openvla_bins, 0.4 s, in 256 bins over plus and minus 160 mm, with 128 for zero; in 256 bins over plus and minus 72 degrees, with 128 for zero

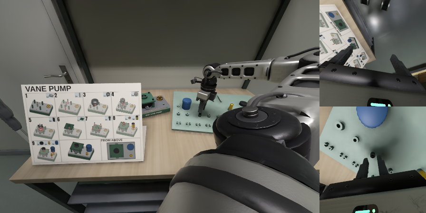R 227 13 617, 0 81 59, 64 -45 62, 26. L -309 59 172, 0 81 59, -62 46 -64, 110. Base. Head -52 36. Camera 437, 0 -81 -59

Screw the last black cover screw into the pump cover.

129 135 133 128 128 128 59 128 128 128 128 128 128 255 128 128 128 128 128
